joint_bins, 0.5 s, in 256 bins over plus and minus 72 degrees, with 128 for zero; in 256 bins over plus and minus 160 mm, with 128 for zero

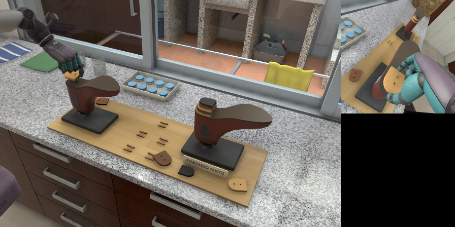R joints -56 54 -75 85 15 67 83, 575 -3 220, 10 -2 -99, -2 -100 2, 41, tips 15 6 124, 15 81 125, 6 43 68, -10 41 61, -21 40 55. Torso joints 773. Base. Camera -237 -674 785, 75 26 -61, 33 -94 0

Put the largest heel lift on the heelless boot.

129 131 131 130 130 124 129 71 128 128 128 128 128 128 128 128 128 128 128 128 128 128 128 128 128 128 128
